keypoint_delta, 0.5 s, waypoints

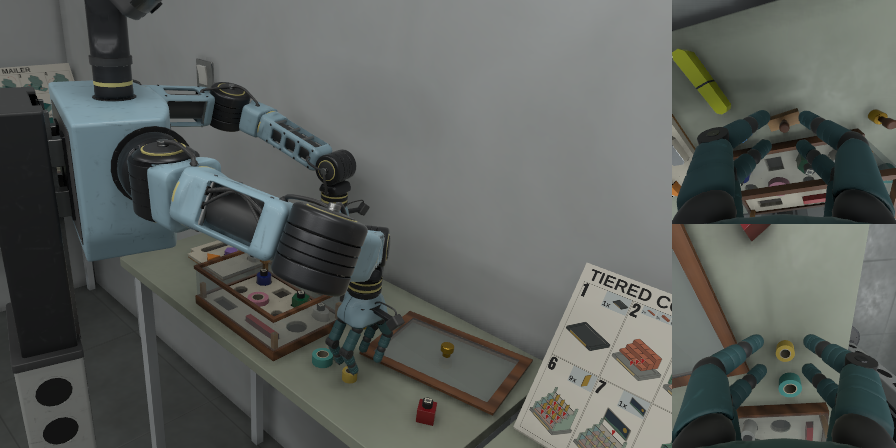R 69 644 891, 0 100 0, -76 0 -65, 41, tips 19 -29 131, 19 28 131, -19 29 131, -19 -28 131. L 16 621 1222, -1 100 -1, 51 0 -86, 29, tips 18 23 131, 19 -22 131, -19 -22 131, -19 22 131. Base. Camera 704, 2 40 92, 100 -4 0

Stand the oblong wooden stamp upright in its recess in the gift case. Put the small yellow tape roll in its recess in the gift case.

R500500500503500503496500497t500500499i500500500m500500499r500500500 L499517499504500498499500506t500501499i500499500m500500500r500500500 B500500500
